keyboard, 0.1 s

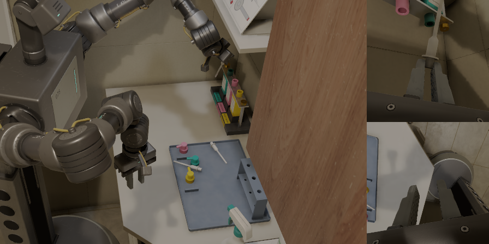R -75 1052 897, 0 100 0, -79 0 -61, 28. L 233 1036 1551, 43 65 63, -68 -23 70, 11. Base. Camera 1327, 4 67 74, 100 -6 0

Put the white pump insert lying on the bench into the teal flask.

L> d11 r4 w19 k1 q2 l5 x3
